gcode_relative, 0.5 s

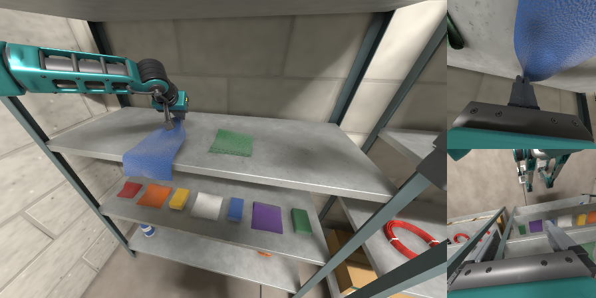R 260 -200 1145, 0 0 -100, 0 100 0, 94. L 604 281 1026, 70 12 -71, -17 99 0, 3. Camera 126 19 1234, 81 17 -57, 21 -98 0

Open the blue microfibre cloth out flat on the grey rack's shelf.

T2 G91 G1 X49.3 Y-8.5 Z-26.9 A0.3 B0.2 C-8.0 S4.8
